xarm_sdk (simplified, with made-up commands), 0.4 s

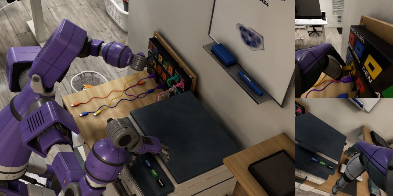R 339 -481 459, 0 0 -100, 100 0 0, 96, tips 15 -12 123, 21 106 124, 4 106 125, -13 107 122. L 678 270 168, 60 8 -80, 14 -99 0, 1, tips 15 -36 124, 15 -60 126, 6 -45 62, -10 -44 56. Base. Camera -61 -1308 1675, 30 64 -71, 92 -38 4
right.set_servo_cartesian([339.5, -481.2, 459.2, -180.0, 0.0, 90.0])
right.set_gripper_position(850)
right.move_thumb(14.9, -12.0, 123.1)
right.move_index(21.1, 105.6, 124.2)
right.move_middle(4.0, 106.3, 125.3)
right.move_ring(-12.5, 106.7, 121.6)
left.set_servo_cartesian([677.8, 269.8, 168.0, -179.8, -37.1, 7.7])
left.set_gripper_position(12)
left.move_thumb(15.1, -36.0, 123.7)
left.move_index(15.4, -60.0, 126.1)
left.move_middle(6.2, -44.7, 62.4)
left.move_ring(-9.9, -43.8, 55.9)
base.move(0.0, 0.0, 0.0)

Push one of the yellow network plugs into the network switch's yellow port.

right.set_servo_cartesian([340.5, -481.4, 458.8, -179.9, -0.1, 90.0])
left.set_servo_cartesian([688.4, 267.1, 167.5, -179.9, -37.3, 12.5])
left.set_gripper_position(0)
left.move_thumb(20.7, -68.6, 107.5)
left.move_index(23.5, -23.2, 105.9)
left.move_middle(6.2, -44.3, 62.8)
left.move_ring(-9.9, -43.5, 55.2)
base.move(0.1, 0.0, 0.0)
